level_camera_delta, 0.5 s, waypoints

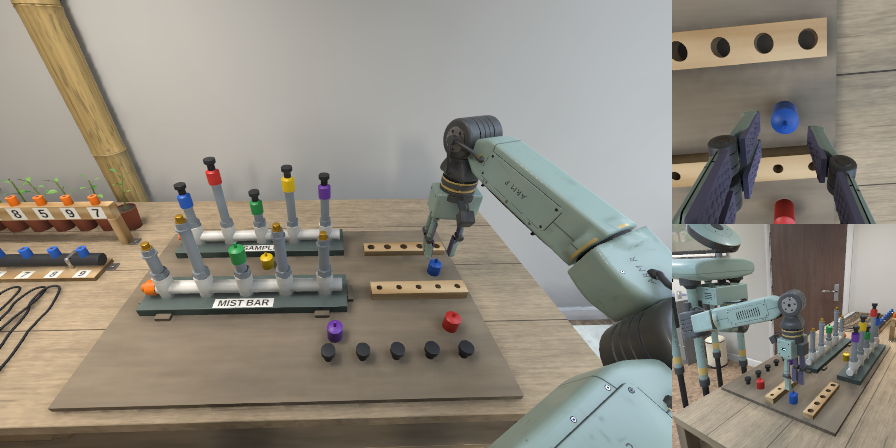R 230 400 472, 0 100 0, 100 0 -7, 40. Base. Head 0 35. Camera 488, 0 58 82, 100 0 0

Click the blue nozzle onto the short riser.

R500548500500499500500 B500500500 E501499
